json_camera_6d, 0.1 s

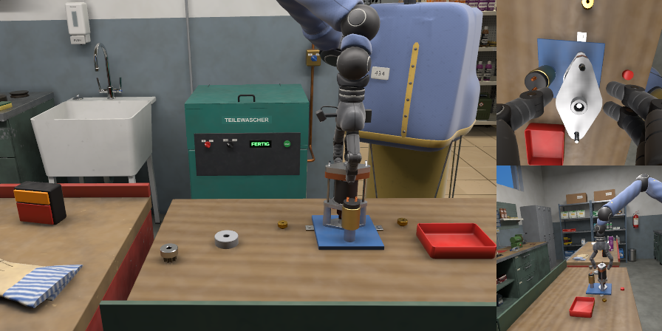R 252 8 1145, 2 94 34, 2 -34 94, 71, tips 0 -48 176, 15 46 178, -15 46 178. Base. Camera 578, -2 -94 -34
{"arm": {"position": [0.252, 0.008, 1.145], "rotation": [-1.000, 0.008, 0.029, 0.024, -0.343, 0.939], "gripper": 0.071, "thumb": [0.000, -0.048, 0.176], "index": [0.015, 0.046, 0.178], "middle": [-0.015, 0.046, 0.178]}, "base": [0.000, 0.000, 0.000]}

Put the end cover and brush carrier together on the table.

{"arm": {"position": [0.252, 0.008, 1.145], "rotation": [-1.000, 0.010, 0.025, 0.020, -0.343, 0.939], "gripper": 0.062, "thumb": [0.000, -0.043, 0.176], "index": [0.015, 0.041, 0.178], "middle": [-0.015, 0.041, 0.178]}, "base": [0.000, 0.000, 0.000]}
